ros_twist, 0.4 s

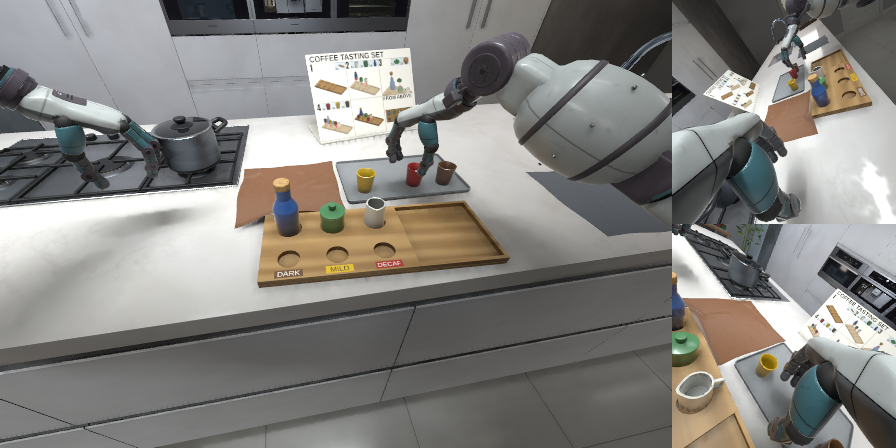R 814 -179 1042, -1 0 -100, 80 60 0, 64, tips 21 16 153, 30 100 155, 5 100 154. L 697 424 1079, 0 0 -100, -58 82 0, 64, tips 22 -16 153, 30 -101 154, 6 -100 154. Base. Head 0 42. Camera 231 0 1360, 74 0 -67, 0 -100 0

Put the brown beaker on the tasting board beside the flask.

right_twist: {linear: {x: 0.129, y: -0.204, z: -0.016}, angular: {x: 0.00, y: -0.01, z: -0.14}}
right_gripper: {position: 0.064}
right_thumb: {thumb_x: 0.000, thumb_y: 0.000, thumb_z: 0.000}
right_index: {index_x: 0.000, index_y: 0.000, index_z: 0.000}
right_middle: {middle_x: 0.000, middle_y: 0.000, middle_z: 0.000}
left_twist: {linear: {x: 0.000, y: 0.000, z: 0.000}, angular: {x: 0.00, y: 0.00, z: 0.00}}
left_gripper: {position: 0.064}
left_thumb: {thumb_x: 0.000, thumb_y: 0.000, thumb_z: 0.000}
left_index: {index_x: 0.000, index_y: 0.000, index_z: 0.000}
left_middle: {middle_x: 0.000, middle_y: 0.000, middle_z: 0.000}
cmd_vel: {linear: {x: 0.000, y: 0.000}, angular: {z: 0.000}}
head: {pan: 0.00, tilt: 0.00}
